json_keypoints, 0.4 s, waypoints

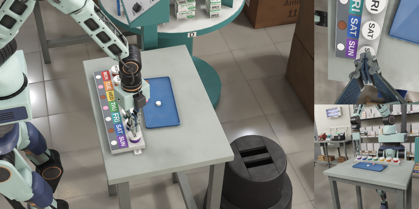R 412 -174 77, -1 -1 -100, 91 41 -1, 0. Camera 226 -1313 1329, 16 69 -71, 97 -24 -1
{"arm": {"points": [412.7, -173.4, 196.9, 403.0, -178.5, 77.0, 421.2, -170.3, 76.9]}}

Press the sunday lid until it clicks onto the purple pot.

{"arm": {"points": [413.7, -172.3, 166.7, 403.0, -177.0, 46.8, 421.2, -168.8, 46.6]}}
